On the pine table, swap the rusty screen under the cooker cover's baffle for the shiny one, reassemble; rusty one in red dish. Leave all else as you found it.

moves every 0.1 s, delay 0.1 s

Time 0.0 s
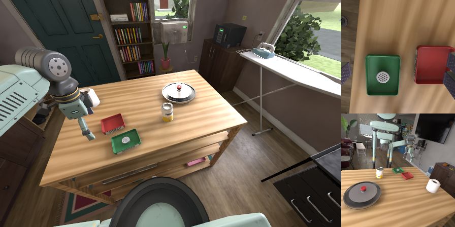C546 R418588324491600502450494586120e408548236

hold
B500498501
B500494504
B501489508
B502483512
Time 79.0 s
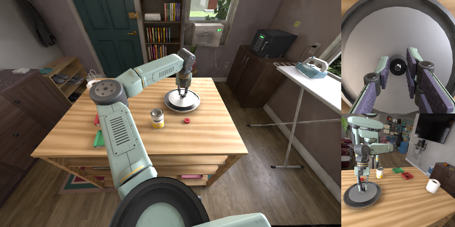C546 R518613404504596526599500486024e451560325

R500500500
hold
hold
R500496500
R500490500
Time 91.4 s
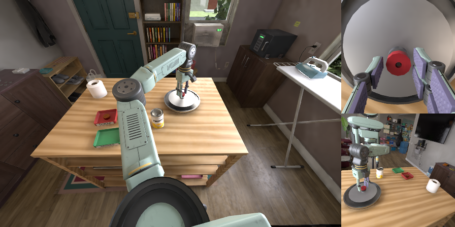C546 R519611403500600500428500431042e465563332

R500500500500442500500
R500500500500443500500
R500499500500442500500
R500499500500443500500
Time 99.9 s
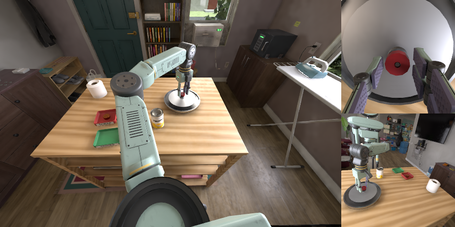C546 R519611403500600500577500564042e465557331

R500500500500443500500e500498500
R500500499500443500500
R500500500500450500500
R500500500500457500482
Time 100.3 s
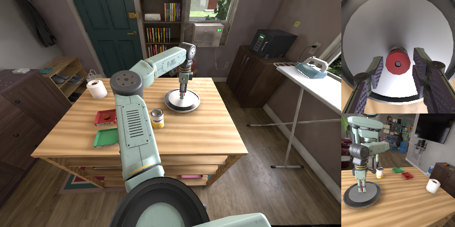C546 R519612403500600500505500600042e465555330

R500500500500473500500
R500500500500488500500
R500500500500497500500
hold
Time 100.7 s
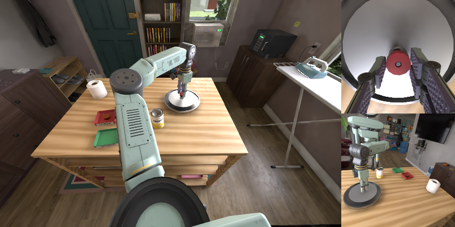C546 R519612403500600500464500593033e466554330

hold
hold
hold
R500500500500511500500
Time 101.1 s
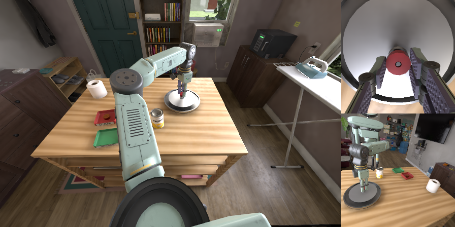C546 R519612403500600500463500593033e466554330

R500500500500524500500
R500500500500539500500
R500500500500549500500
R500500500500555500500
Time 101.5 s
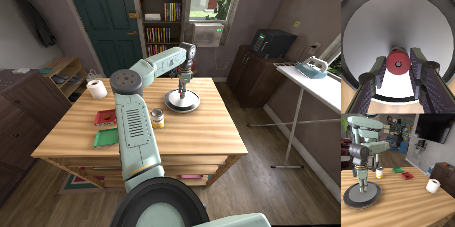C546 R519612403500600500494500600033e465555330

R500500500500557500500
R500500500500555500500
R500500500500555500500
R500500500500556500500
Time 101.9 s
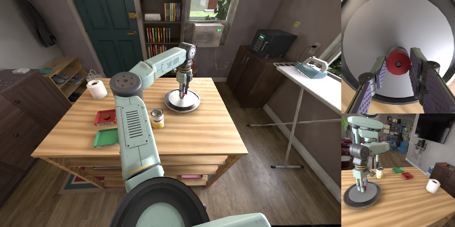C546 R518612403500600500567500574033e465557331

R500500501500556500500
R501500501500557500500
R501500501500556500500
R501500500500556500500
